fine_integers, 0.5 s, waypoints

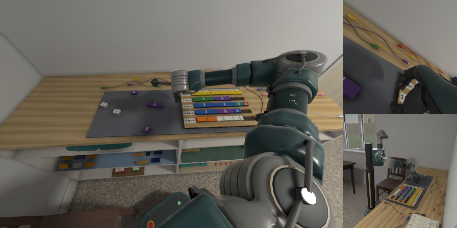R 512 -327 64, 4 -3 -100, 78 -62 5, 33, tips 15 23 124, 24 71 125, 6 71 125, -10 40 66, -21 39 60. Base. Head -32 52. Camera 116 -45 544, 52 -32 -79, -53 -85 0
51187,-32677,6394,27911,13488,359,3306,1518,2278,12429,2354,7064,12540,646,7105,12521,-972,4040,6621,-2124,3923,5978,0,0,0,-5579,9095

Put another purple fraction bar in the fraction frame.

56096,-22565,5647,28371,12633,226,3305,1520,2317,12429,2351,7003,12537,645,7147,12519,-973,4040,6630,-2105,3925,5986,-5,7,-1,-5511,9105
